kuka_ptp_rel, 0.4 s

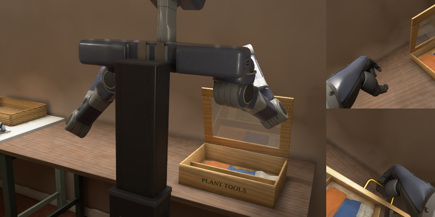R joints 15 69 -40 80 26 -97 31, 629 -121 1211, 6 0 -100, 100 -1 6, 0, tips 15 40 124, 19 51 125, 4 49 125, -12 53 121, -28 53 109. L joints 83 47 -50 122 62 -91 12, 426 325 1176, 17 -17 -97, -98 1 -18, 27, tips 15 -18 124, 15 -77 125, 7 -44 75, -10 -40 66, -21 -39 60. Torso joints 714. Base. Camera -926 -482 1538, 86 44 -25, 46 -89 2

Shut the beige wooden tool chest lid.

R: PTP_REL {A1 -1.90, A2 2.66, A3 -0.53, A4 -7.24, A5 0.55, A6 4.08, A7 -0.81}
L: PTP_REL {A1 -0.12, A2 0.08, A3 0.00, A4 -0.10, A5 -0.03, A6 0.03, A7 0.06}
L: GRIP(27.8)
SET_base({forward -25.9, left -5.3, turn_left 0.00})
